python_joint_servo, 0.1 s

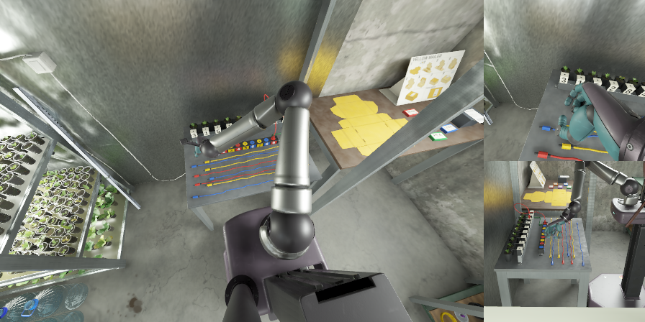R joints 17 65 54 110 41 -42 -33, 550 265 148, 9 47 -88, 99 -17 1, 12, tips 17 28 106, 18 66 107, 7 44 74, -10 40 66, -22 39 59. Torso joints 744. Base. Head -12 58. Camera 10 139 855, 52 -11 -85, -21 -98 0
arm.servo_j([0.289, 1.134, 0.946, 1.916, 0.719, -0.725, -0.582])
arm.gripper.move(0.012)
arm.move_thumb(0.017, 0.028, 0.106)
arm.move_index(0.018, 0.066, 0.107)
arm.move_middle(0.007, 0.044, 0.074)
arm.move_ring(-0.010, 0.040, 0.066)
arm.move_little(-0.022, 0.039, 0.059)
torso.move(0.744)
base.move(0.000, 0.000, 0.000)
head.move(-0.217, 1.013)

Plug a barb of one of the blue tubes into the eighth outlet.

arm.servo_j([0.160, 1.251, 0.857, 1.816, 0.650, -0.679, -0.665])
arm.move_thumb(0.018, 0.028, 0.106)
arm.move_index(0.017, 0.066, 0.107)
arm.move_ring(-0.010, 0.040, 0.065)
arm.move_little(-0.021, 0.039, 0.059)
